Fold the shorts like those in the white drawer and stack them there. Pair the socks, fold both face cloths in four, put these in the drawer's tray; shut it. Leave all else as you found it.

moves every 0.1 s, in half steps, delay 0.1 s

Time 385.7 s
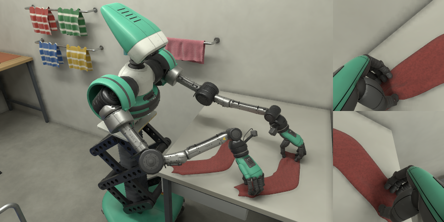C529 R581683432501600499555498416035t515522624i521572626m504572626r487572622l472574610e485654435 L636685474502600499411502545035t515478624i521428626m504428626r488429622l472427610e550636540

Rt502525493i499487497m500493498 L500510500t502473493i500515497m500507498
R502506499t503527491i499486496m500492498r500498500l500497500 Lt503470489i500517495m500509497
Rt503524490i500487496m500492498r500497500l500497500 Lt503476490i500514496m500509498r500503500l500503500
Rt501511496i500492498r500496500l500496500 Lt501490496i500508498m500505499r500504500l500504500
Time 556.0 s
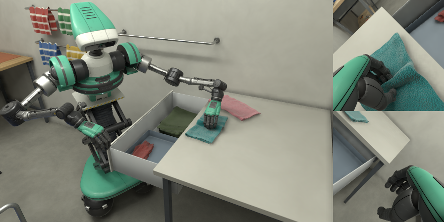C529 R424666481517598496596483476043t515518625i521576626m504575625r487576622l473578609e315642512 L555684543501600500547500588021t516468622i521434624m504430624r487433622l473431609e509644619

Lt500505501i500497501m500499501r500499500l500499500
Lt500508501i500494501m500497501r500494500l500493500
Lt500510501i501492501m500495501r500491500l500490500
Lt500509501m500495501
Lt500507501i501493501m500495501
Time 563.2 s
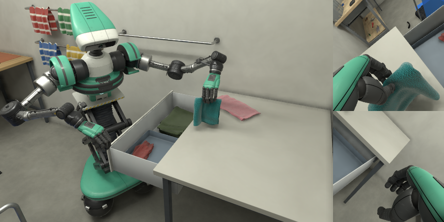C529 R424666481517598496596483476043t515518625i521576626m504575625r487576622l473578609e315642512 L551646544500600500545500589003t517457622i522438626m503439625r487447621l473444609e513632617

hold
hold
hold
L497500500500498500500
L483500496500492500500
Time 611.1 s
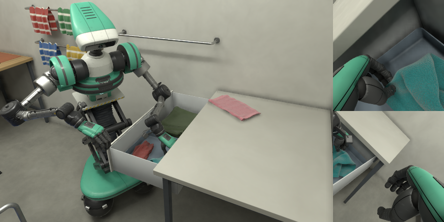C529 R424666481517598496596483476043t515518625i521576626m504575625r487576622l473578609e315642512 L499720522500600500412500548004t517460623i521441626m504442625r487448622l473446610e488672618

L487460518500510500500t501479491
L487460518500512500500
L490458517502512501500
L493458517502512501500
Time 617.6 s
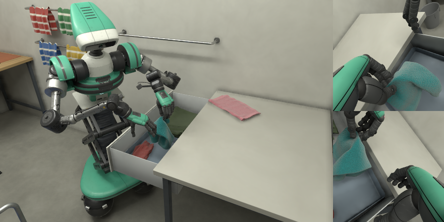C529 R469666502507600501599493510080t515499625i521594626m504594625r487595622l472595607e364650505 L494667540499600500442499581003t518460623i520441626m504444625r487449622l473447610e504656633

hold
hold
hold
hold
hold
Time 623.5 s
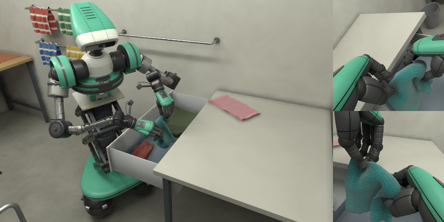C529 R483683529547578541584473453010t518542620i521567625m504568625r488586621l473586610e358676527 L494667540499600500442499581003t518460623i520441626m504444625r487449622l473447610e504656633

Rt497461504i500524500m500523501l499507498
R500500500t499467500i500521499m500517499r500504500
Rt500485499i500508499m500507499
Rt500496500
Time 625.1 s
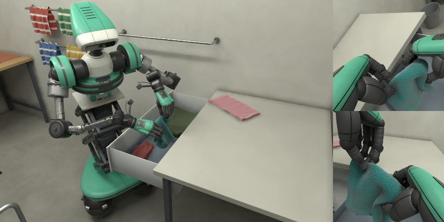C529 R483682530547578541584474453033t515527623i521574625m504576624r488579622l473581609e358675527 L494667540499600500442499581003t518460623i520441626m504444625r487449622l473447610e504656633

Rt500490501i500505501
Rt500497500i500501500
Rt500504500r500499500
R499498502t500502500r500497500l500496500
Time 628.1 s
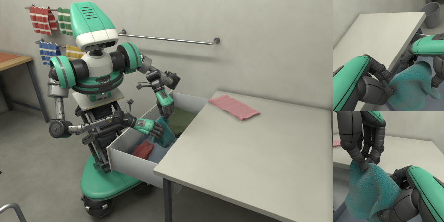C529 R483682530547578541584474453051t515514624i521580625m504580626r487581622l472582609e358675527 L494667540499600500442499581003t518460623i520441626m504444625r487449622l473447610e504656633

R497500500501500498500t500497500i500503500m500503500r500503500l500502500
R497500500t500494500i500506500m500506500r500506500l500505499
R497500500t501497500i500502500m500502500r500502500l500502500
R497500500t501493500i500507500m500507500r500507500l500506498
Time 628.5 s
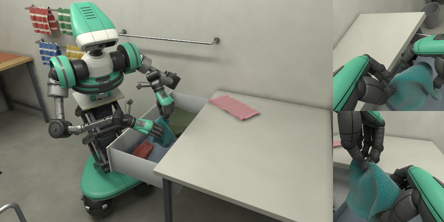C529 R483682530547578541584474453063t514508624i521586625m504586626r487587622l472588609e357676527 L494667540499600500442499581003t518460623i520441626m504444625r487449622l473447610e504656633

R497502500t500497500i500503500m500503500r500503500l500502500
Rt500493500i500507500m500507500r500507500l500506498
R497500500t500497500i500503500m500503500r500503500l500503499
R496500502t500492500i500507500m500507500r500507500l500506498
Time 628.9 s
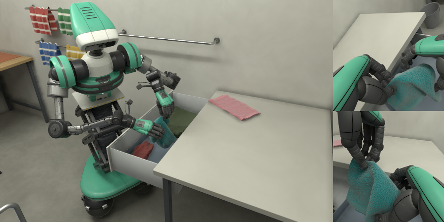C529 R482683530547578541584474453073t515503624i521591625m504591626r487591622l472593608e357676527 L494667540499600500442499581003t518460623i520441626m504444625r487449622l473447610e504656633

Rt500496500i500503500m500503500r500503500l500502499
Rt500494500i500506500m500506500r500506500l500505498
hold
hold
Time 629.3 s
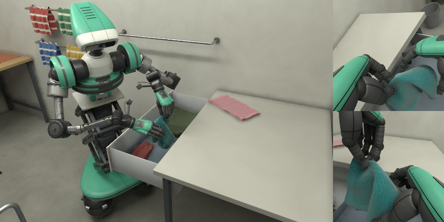C529 R482683530547578541584474453086t515496625i521598626m504597626r487597622l473596606e356676527 L494667540499600500442499581003t518460623i520441626m504444625r487449622l473447610e504656633

Rt500499500
hold
hold
hold
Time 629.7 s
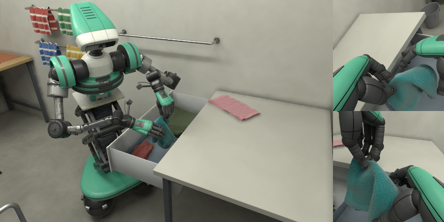C529 R482683530547578541584474453092t515493624i521600626m504600626r487600622l472599605e356676527 L494667540499600500442499581003t518460623i520441626m504444625r487449622l473447610e504656633

hold
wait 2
R500496500
R502494501
R505490503
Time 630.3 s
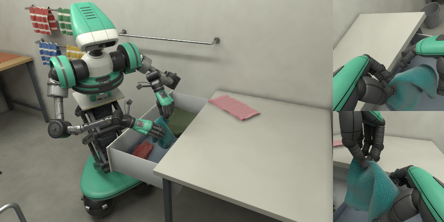C529 R482683530547578541584474453092t515493624i521600626m504600626r487600622l472599605e356676527 L494667540499600500442499581003t518460623i520441626m504444625r487449622l473447610e504656633

R507488505
R507486505
R505488503
R503490502
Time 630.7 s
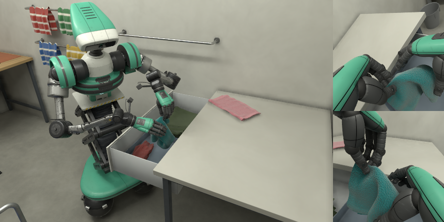C529 R483680531547578541584474453092t515493624i521600626m504600626r487600622l472599605e358676527 L494667540499600500442499581003t518460623i520441626m504444625r487449622l473447610e504656633

R503492502
hold
hold
hold
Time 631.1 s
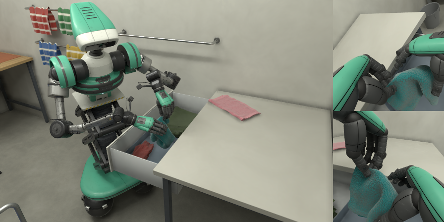C529 R484679531547578541584474453092t515493624i521600626m504600626r487600622l472599605e359675527 L494667540499600500442499581003t518460623i520441626m504444625r487449622l473447610e504656633

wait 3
R499498502
R498496503
R497494505
R497494505
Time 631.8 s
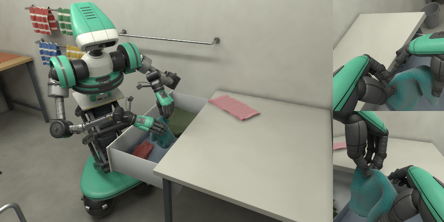C529 R483679532547578541584474453092t515493624i521600626m504600626r487600622l472599605e359675527 L494667540499600500442499581003t518460623i520441626m504444625r487449622l473447610e504656633

R497494505
R497494505
hold
R496496502
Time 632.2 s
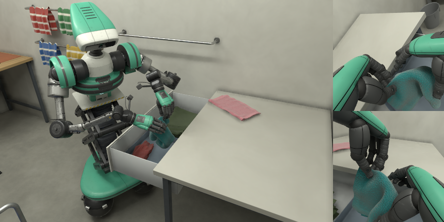C529 R483677533547578541584473453092t515493624i521600626m504600626r487600622l472599605e359676527 L494667540499600500442499581003t518460623i520441626m504444625r487449622l473447610e504656633

R496496502
R498496503
R499496502
R499496502
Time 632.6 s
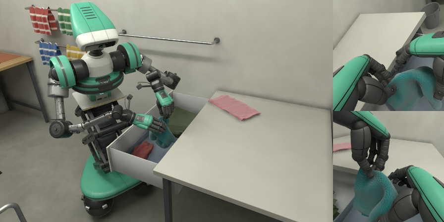C529 R482677533547578541584474453092t515493624i521600626m504600626r487600622l472599605e358676527 L494667540499600500442499581003t518460623i520441626m504444625r487449622l473447610e504656633

R499496502
R499496502
hold
hold
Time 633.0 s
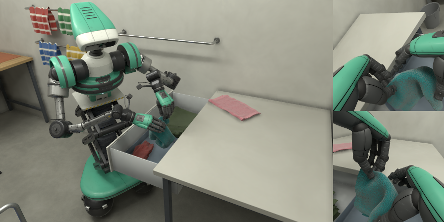C529 R482676533547578541584474453092t515493624i521600626m504600626r487600622l472599605e358676527 L494667540499600500442499581003t518460623i520441626m504444625r487449622l473447610e504656633

Rt500502500i500497500m500498500r500498500l500499501
Rt500505501i500498501m500499500r500495500l500497501
Rt501520503i499490502m500495500
Rt500502500i500499500m500501500r500499500l499500500
Rt500514501i500493501m500496500r500498500l500499501
Rt501527498i500487501m500492500
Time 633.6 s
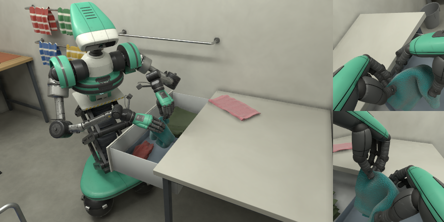C529 R482676533547578541584474453075t515505627i521593627m504597626r487596622l472596606e358675527 L494667540499600500442499581003t518460623i520441626m504444625r487449622l473447610e504656633

Rt502541494i499479500m500487499r500497500
R500498497t503535491i499481498m500489499r500497500l500497501
Rt503525489i500481496m500484498r500495500l500495502
R499500494t501505496i500490497m500490499r500495500l500495502
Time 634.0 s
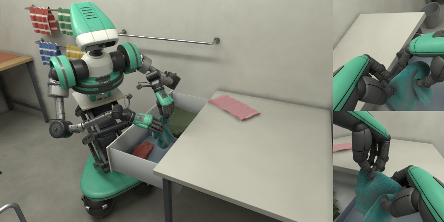C529 R482676533547578541584474453025t517540622i520575627m504585625r487593622l473594607e358675527 L494667540499600500442499581003t518460623i520441626m504444625r487449622l473447610e504656633

R499500494t499488502i500496498m500492500r500488500l500490502
R499500494t497478504i500501499m500497501r500486500l499489501
Rt497478504i501503500r500488500l500489500
R500498497t498482503
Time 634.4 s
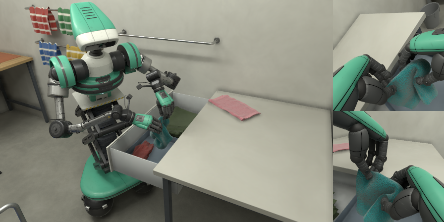C529 R482676532547578541584474453026t517532622i520572625m504574625r487581622l472583610e358675527 L493667540499600500442499581003t518460623i520441626m504444625r487449622l473447610e504656633

Rt499498501i500499500m500498500l500501499
R498500499t500504500i500496500m500495500r500494500l500497500
R498500499t500506499l500496500
Rt501509499i500496500m500498500r500494500l500492500
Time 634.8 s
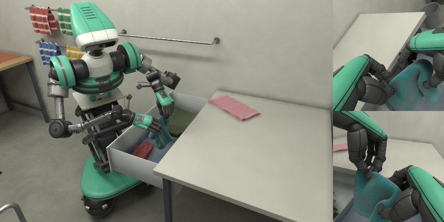C529 R482676532547578541584474453037t514520625i521573625m504572625r487574622l472578609e358675526 L494667540499600500442499581003t518460623i520441626m504444625r487449622l473447610e504656633

Rt502525493i499488497m500495498r500496500l500493500
Rt504538485i499480494m500490497r500496500l500494500
Rt503529488i499484495r500496500l500495500
Rt502514495i500490498m500494499r500496500l500496500
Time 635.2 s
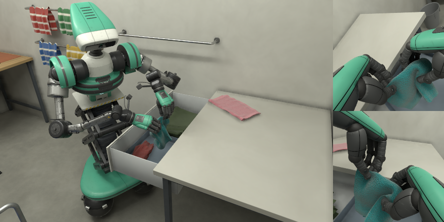C529 R482676532547578541584473453012t515538621i521565624m504566624r487566622l472569609e358675526 L494667540499600500442499581003t518460623i520441626m504444625r487449622l473447610e504656633

Rt501507498i500493499m500497500r500496500l500496500
Rt501503499i500495499r500496500l500497500
Rt500501500i500496499m501497500l500497500
Rt500500501i500497500m501498500
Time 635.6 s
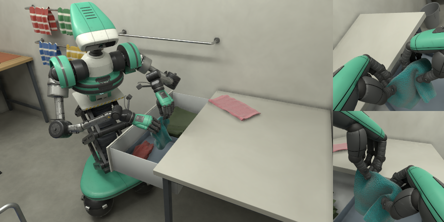C529 R482676532547578541584473453014t516536622i521565625m504565624r487562622l472564609e358675526 L494667540499600500442499581003t518460623i520441626m504444625r487449622l473447610e504656633

Rt499499501i500498500m500499500
Rt499499501r500499499
Rt499499500r500498499l500499500 Li500517493
Ri500498500m500499500
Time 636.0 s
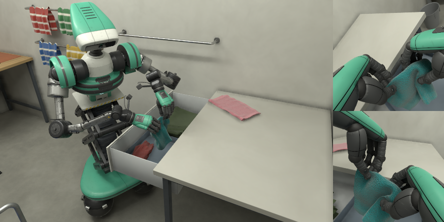C529 R482676532547578541584474453017t516533624i521566625m504565625r487561622l472562609e358675526 L494667540499600500442499581003t518460623i520441626m504444625r487449622l473447610e504656633

Rt499500500r500499500
Rt499500500
hold
hold
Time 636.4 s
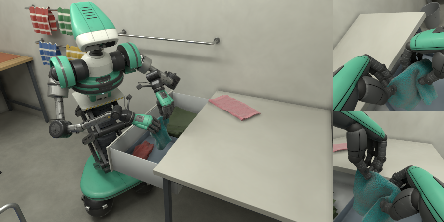C529 R482676532547578541584474453019t515531624i521565626m504564625r487560622l472561609e358675526 L494667540499600500442499581003t520460623i523441626m504444625r487449622l473447610e504656633

hold
Ri500499500
hold
hold
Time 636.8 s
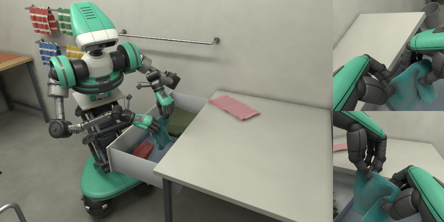C529 R482676532547578541584474453019t515530624i521565626m504564625r487560622l472561609e358675526 L494667540499600500442499581003t520460623i523441626m504444625r487449622l473447610e504656633

Rr500499500
Rl500499500
Rt500499500r500501500l500501500
R500500500497498500500r500503500l500503500
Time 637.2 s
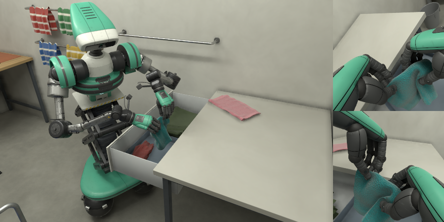C529 R482676532547578541584474453020t515530624i521565626m504564625r487559622l472561609e358675526 L494667540499600500442499581003t520460623i523441626m504444625r487449622l473447610e504656633

R500498500495498504500t500496500i500502499m500503500r500508500l500508500
R500498500495496507500t499499500i500500499m500501500r500505500l500505500
R503498500495496507500t499498500i500502500m500503500r500505500l500505500
R501498498495494507500m500501500r500502500l500502500
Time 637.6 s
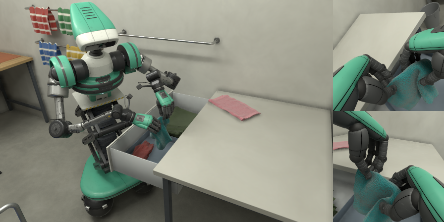C529 R482676531545580540586474455025t515527624i521567625m504566625r487566622l472567609e359674525 L494667540499600500442499581003t520460623i523441626m504444625r487449622l473447610e504656633

R502498497495494507500r500501500
R501498496495496507500t500501500i500499500r500499500l500499500
R501496498495496507500t500504500i500498500m500499500r500495500l500495500
R500498497495494507500t501505499i500497499r500495500
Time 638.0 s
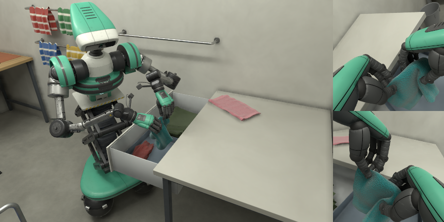C529 R482676531539583539588477459027t515526624i521568626m504567625r487567622l472569609e361672523 L494667540499600500442499581003t520460623i523441626m504444625r487449622l473447610e504656633

R501498496495494507500t500505499r500496500l500496500
R502498494494496508500i500497499m500499499r500497500
R502496494495496507500i500498500m500499500
R500496493495496507500
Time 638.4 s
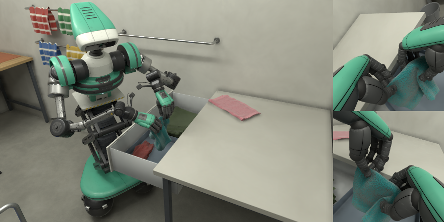C529 R482676530533587537591481464021t515530624i521566625m504566625r487562622l472564609e364670521 L494667540499600500442499581003t520460623i523441626m504444625r487449622l473447610e504656633

R500498493495496507500
R501496491495494507500m500499500l500499500
R501496488495496507500t500503500
R500496483497498505500
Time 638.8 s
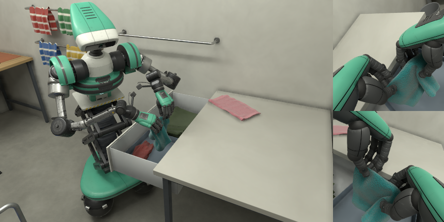C529 R482675528528589535593484468021t515530624i521565625m504566625r487561622l472563609e366667519 L493667540499600500442499581003t520460623i523441626m504444625r487449622l473447610e504656633

R498496482i500498500m500499500r500499500
R498494482i500497500l500499500
R499496487500500500500t500503499m500498499r500498500
R500498493i500497499l501498500
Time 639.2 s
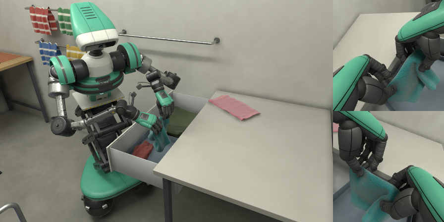C529 R482674525526590534594485469019t516531624i521565626m504565625r487560622l472563609e367665517 L494667540499600500442499581003t520460623i523441626m504444625r487449622l473447610e504656633

R500498497i500497499m500498500
Rl500499500
hold
hold
